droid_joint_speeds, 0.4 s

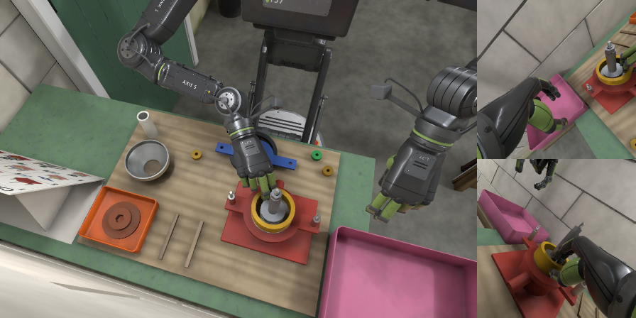R joints 53 31 -77 109 3 -46 63, 514 35 116, 42 30 -86, 71 48 51, 7, tips 15 34 124, 24 56 125, 6 57 125, -11 43 56, -22 42 51. L joints 107 62 -103 111 73 -60 45, 514 253 235, 0 0 -100, -98 18 0, 47, tips 15 -15 125, 24 -77 125, 7 -78 126, -10 -41 66, -21 -39 59. Torso joints 455. Base. Camera 778 65 787, -43 -15 -89, -27 96 -3

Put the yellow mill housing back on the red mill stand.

[0.15, 0.03, 0.04, 0.14, 0.21, -0.14, -0.07, 0.80, -0.001, -0.053, 0.010, 0.004, 0.035, 0.005, 0.001, 0.041, 0.009, 0.000, -0.002, 0.003, 0.000, 0.000, 0.000, 0.00, 0.00, 0.00, 0.00, 0.00, 0.00, 0.00, 0.52, 0.000, 0.000, 0.000, 0.000, 0.000, 0.000, -0.002, 0.003, 0.000, 0.000, 0.000, 0.000, 0.000, 0.000, 0.000, 0.000, 0.000, 0.000, 0.000]
